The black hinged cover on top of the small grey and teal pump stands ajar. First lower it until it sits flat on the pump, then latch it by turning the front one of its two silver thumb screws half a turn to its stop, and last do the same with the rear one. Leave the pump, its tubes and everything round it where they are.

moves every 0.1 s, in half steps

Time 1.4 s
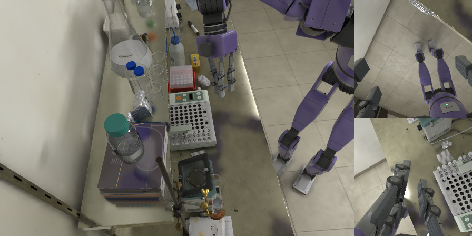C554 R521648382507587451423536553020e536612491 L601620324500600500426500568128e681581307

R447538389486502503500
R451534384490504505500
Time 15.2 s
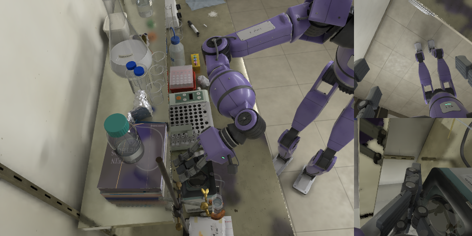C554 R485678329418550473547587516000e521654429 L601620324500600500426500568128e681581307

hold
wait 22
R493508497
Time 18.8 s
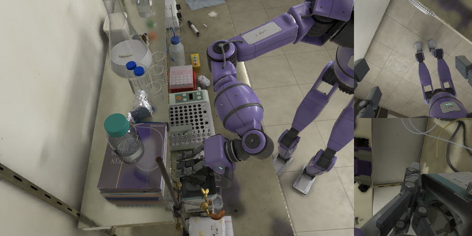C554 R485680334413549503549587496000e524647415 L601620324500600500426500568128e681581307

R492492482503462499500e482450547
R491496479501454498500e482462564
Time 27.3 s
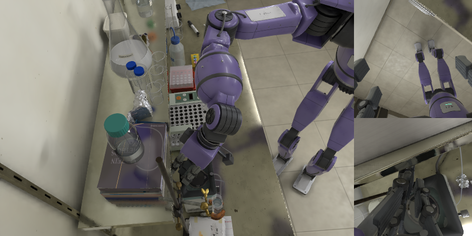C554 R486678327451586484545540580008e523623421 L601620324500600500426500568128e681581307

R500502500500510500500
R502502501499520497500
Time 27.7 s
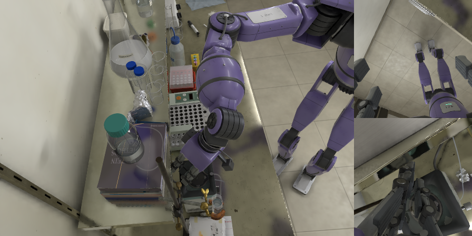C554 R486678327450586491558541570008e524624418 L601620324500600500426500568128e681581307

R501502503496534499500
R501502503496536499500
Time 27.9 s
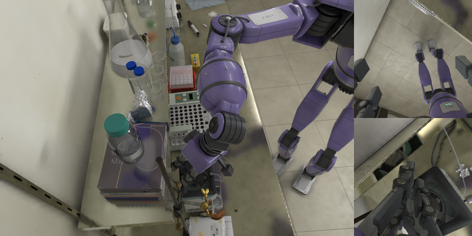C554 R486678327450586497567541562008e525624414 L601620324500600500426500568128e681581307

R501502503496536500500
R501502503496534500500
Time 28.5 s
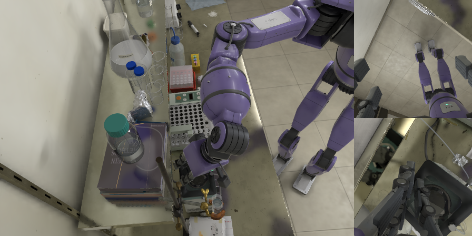C554 R487678327451587506580543541007e528625407 L601620324500600500427500568128e681581307

hold
hold
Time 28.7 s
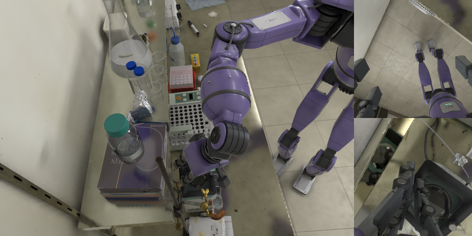C554 R487678327450587506581543541007e528625407 L601620324500600500426500568128e681581307

R499502504497508501500
R499502504496516500500
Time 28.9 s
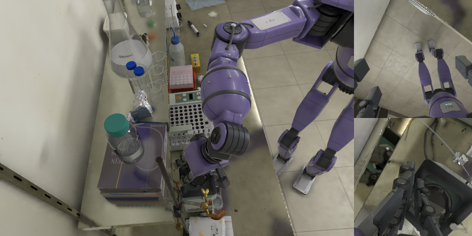C554 R487678327450587507582544536007e528625407 L601620324500600500426500568128e681581307

R499502504496520500500
R499502504497518501500
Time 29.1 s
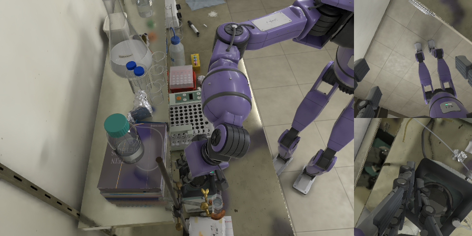C554 R488679327451587509584545529007e529625406 L601620324500600500426500568128e681581307

R499502504497510501500
hold
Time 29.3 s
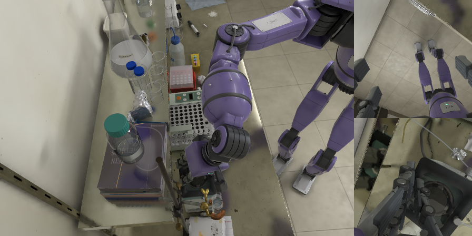C554 R488679327451587510585545527007e529625405 L601620324500600500426500568128e681581307

hold
R496500505502500501508
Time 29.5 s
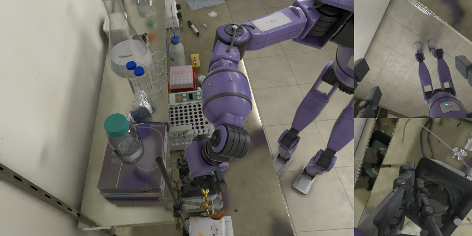C554 R488679327451587510585545527007e529625405 L601620324500600500426500568128e681581307

hold
hold
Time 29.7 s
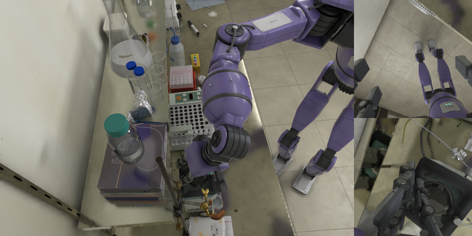C554 R488679327451587510585545527007e529625405 L601620324500600500426500568128e681581307

hold
hold
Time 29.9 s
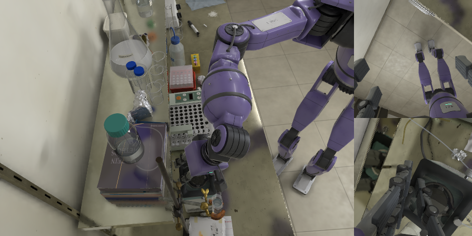C554 R487678328451586510585545527014e529625405 L601620324500600500427500568128e681581307

R499504502
hold
hold
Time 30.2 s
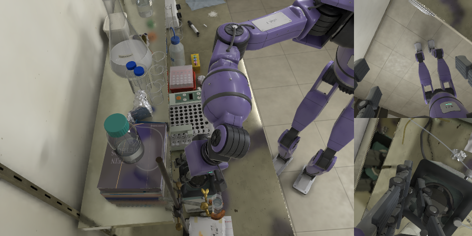C554 R487678328451586510585545527015e529625405 L601620324500600500426500568128e681581307

hold
R505492498500496500500
R513482499501492503510e499482508
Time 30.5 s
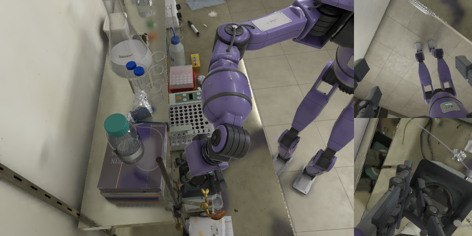C554 R488678328451586510585545527015e529625405 L601620324500600500426500568128e681581307

R528466505502484505500
R543456517502474507540
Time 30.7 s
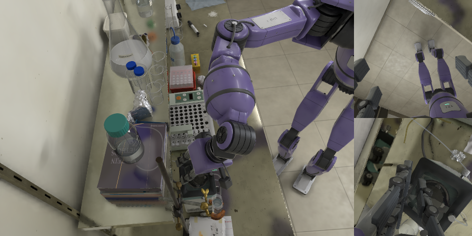C554 R490675328448585508582547533015e528622408 L601620324500600500426500568128e680581307

R555454534503462510540
R566462551506452513540
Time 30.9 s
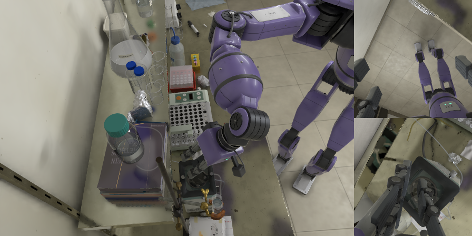C554 R497670332444583501575550544024e526619415 L601620324500600500427500568128e681581307

R570468562507444516540
R573476567507442516540
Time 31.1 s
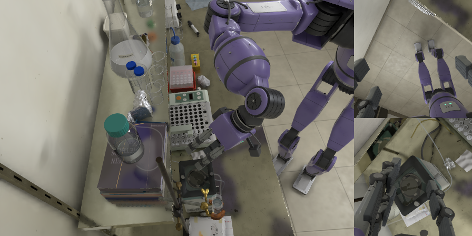C554 R504666338440579490560553560061e523616427 L601620324500600500427500568128e681581307

R565484564508448514540
R551490552506458511540
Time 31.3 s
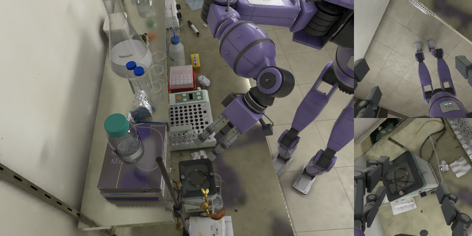C554 R512664346438576479543555572095e522614438 L601620324500600500426500568128e681581307

R526498527504476506533
R508502507
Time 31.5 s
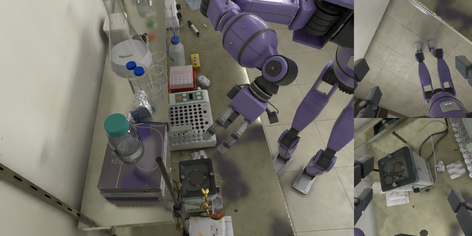C554 R516663349438574473533556576127e522614444 L601620324500600500426500568128e681581307

hold
hold
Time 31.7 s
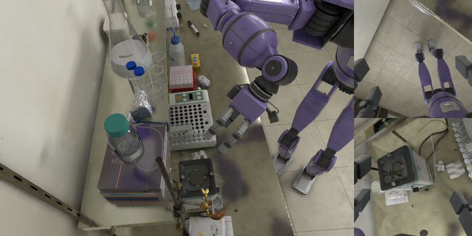C554 R516663349438574473533555577128e522614444 L601620324500600500426500568128e681581307

hold
hold
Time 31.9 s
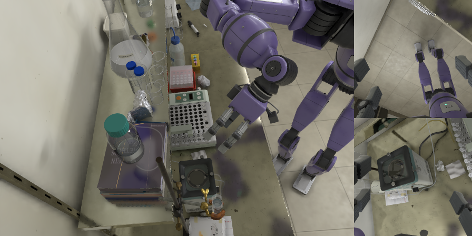C554 R516663349438574474533555577128e522614444 L601620324500600500427500568128e681581307

hold
hold
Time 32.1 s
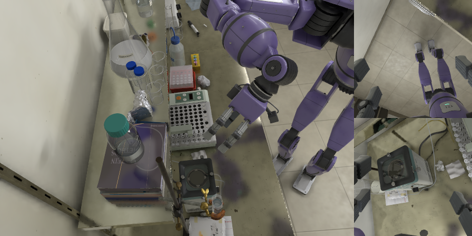C554 R516663349438574474534555577127e522614444 L601620324500600500427500568128e681581307

hold
hold
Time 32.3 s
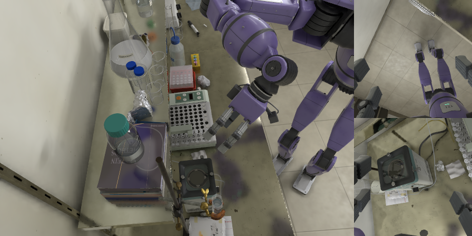C554 R516663349438574474534555577128e522614444 L601620324500600500427500568128e681581307

hold
hold
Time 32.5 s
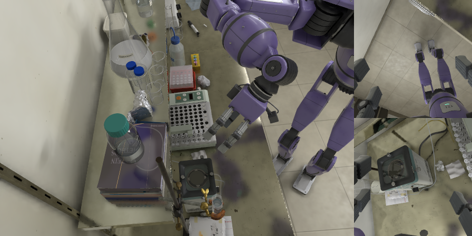C554 R516663349438574474534555577128e522614444 L601620324500600500427500568128e681581307

hold
hold
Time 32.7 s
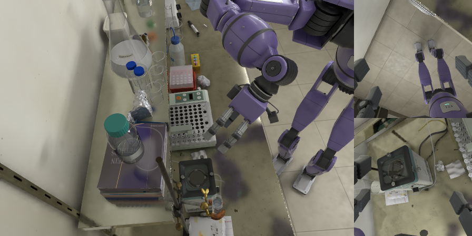C554 R516663349438574474534555577128e522614444 L601620324500600500427500568128e681581307

hold
hold
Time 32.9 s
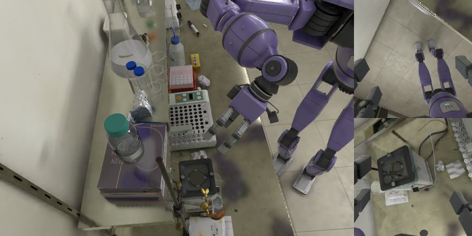C554 R516663349438574474534555577128e522614444 L601620324500600500427500568128e681581307

done
